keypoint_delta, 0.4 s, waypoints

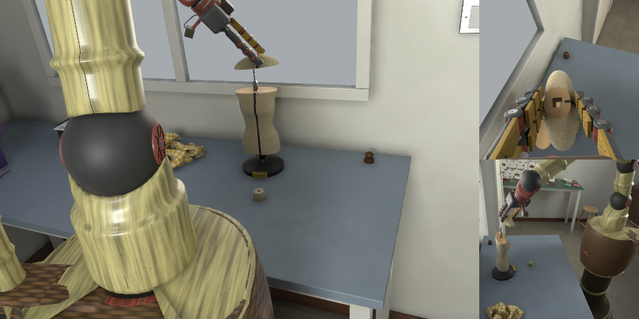R 6 321 1160, 61 79 11, 3 12 -99, 45. Base. Camera 692, -5 48 88, 99 11 0

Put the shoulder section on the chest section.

R490503555511503443491498493 B500500500
